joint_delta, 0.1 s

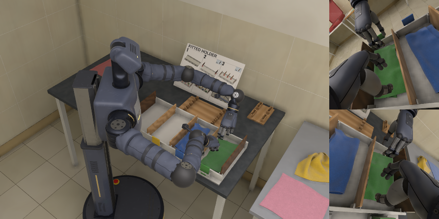R joints 91 40 -110 119 -134 44 -120, 477 -41 88, 3 6 -100, 76 65 6, 46, tips 15 17 124, 24 77 125, 6 77 125, -10 40 66, -21 39 60. L joints 73 26 -75 63 113 -81 -78, 565 86 88, -5 -4 -100, 36 93 -6, 46, tips 15 -16 124, 23 -78 125, 7 -77 125, -10 -40 66, -21 -39 59. Torso joints 680. Base. Camera 279 -1163 1336, -2 75 -66, 100 5 2

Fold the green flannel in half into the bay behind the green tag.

R501491502496505501499501t500500500i500500500m500500500r500500500l500500499 L498509502507500501503501t500500500i500500500m500500500r500500499l500500500
